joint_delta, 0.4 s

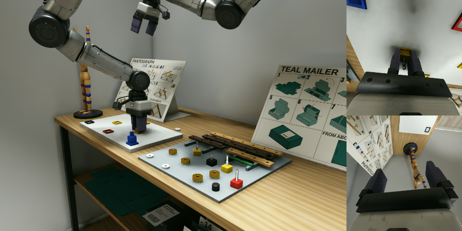R joints 54 -17 -57 73 39 -90 10, 494 237 396, 15 35 -93, -85 53 6, 94. L joints 23 46 -81 100 37 -62 12, 272 246 38, -6 0 -100, 78 63 -4, 21. Torso joints 542. Camera -702 146 336, 97 -3 -25, -3 -100 -1

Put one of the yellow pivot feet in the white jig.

L486506502508458521520510
